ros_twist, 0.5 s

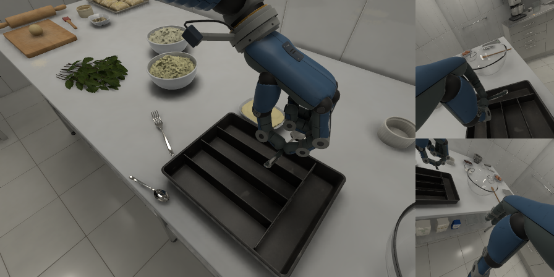R 599 42 238, 0 0 -100, 100 0 0, 154, tips 26 -17 196, 37 167 199, 7 168 200, -22 168 194. L 902 430 157, 2 -22 -98, -83 55 -14, 0, tips 29 -62 176, 33 -86 179, 11 -71 108, -18 -67 96. Camera 743 155 521, 0 65 -76, 100 -4 -3

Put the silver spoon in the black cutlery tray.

right_twist: {linear: {x: 0.000, y: -0.001, z: 0.000}, angular: {x: 0.00, y: 0.00, z: 0.00}}
right_gripper: {position: 0.154}
right_thumb: {thumb_x: 0.000, thumb_y: 0.000, thumb_z: 0.000}
right_index: {index_x: 0.000, index_y: 0.000, index_z: 0.000}
right_middle: {middle_x: 0.000, middle_y: 0.000, middle_z: 0.000}
right_ring: {ring_x: 0.000, ring_y: 0.000, ring_z: 0.000}
left_twist: {linear: {x: 0.055, y: -0.166, z: -0.075}, angular: {x: -0.13, y: 0.05, z: 0.02}}
left_gripper: {position: 0.000}
left_thumb: {thumb_x: 0.000, thumb_y: 0.000, thumb_z: 0.000}
left_index: {index_x: 0.000, index_y: 0.000, index_z: 0.000}
left_middle: {middle_x: 0.000, middle_y: 0.000, middle_z: 0.000}
left_ring: {ring_x: 0.000, ring_y: 0.000, ring_z: 0.000}
